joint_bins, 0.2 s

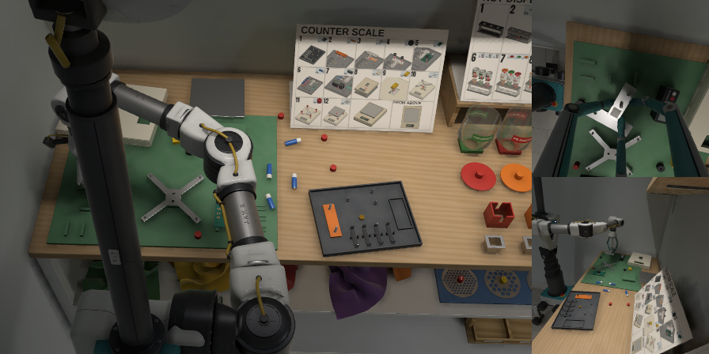R joints 98 -9 -88 58 -91 93 -95, 542 229 868, 0 -1 -100, 95 -31 0, 29, tips 0 -19 202, 18 12 200, -18 12 200. Torso joints 255. Base. Camera -349 -182 2161, 59 -1 -81, 5 -100 5

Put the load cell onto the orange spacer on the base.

128 141 128 145 127 127 148 20 128 128 128 128 128 128 128 128 128 128 128 128 128
